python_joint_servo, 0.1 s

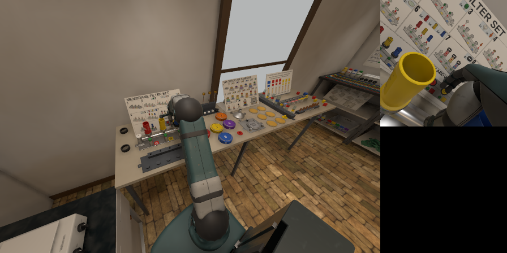R joints 22 39 85 18 0, 695 -234 99, 2 -1 -100, 93 -37 2, 63, tips 17 8 124, 24 86 125, 6 86 125. Torso joints 549. Base. Head -38 41. Camera 8 120 709, 60 -47 -65, -62 -79 0
arm.servo_j([0.376, 0.681, 1.482, 0.311, -0.001])
arm.gripper.move(0.063)
arm.move_thumb(0.017, 0.008, 0.124)
arm.move_index(0.024, 0.086, 0.125)
arm.move_middle(0.006, 0.086, 0.125)
torso.move(0.549)
base.move(0.000, 0.000, 0.000)
head.move(-0.664, 0.711)

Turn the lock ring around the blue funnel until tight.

arm.servo_j([0.360, 0.593, 1.627, 0.278, 0.002])
arm.gripper.move(0.061)
arm.move_thumb(0.016, 0.009, 0.124)
arm.move_index(0.023, 0.086, 0.125)
arm.move_middle(0.006, 0.085, 0.125)
